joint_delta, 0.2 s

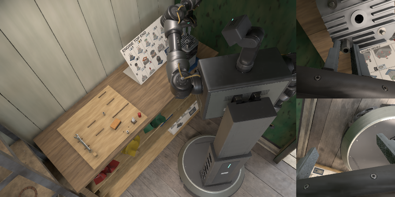R joints 17 28 -123 57 0 -25 -136, 106 -323 537, 0 0 -100, -97 26 0, 110. L joints 101 0 -117 54 -74 25 150, 645 103 1115, 0 0 -100, -9 100 0, 21. Torso joints 891. Base. Camera -563 411 2332, 52 1 -85, -13 -99 -9

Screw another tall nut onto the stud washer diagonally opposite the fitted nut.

L500502502503500498502500 B500500500
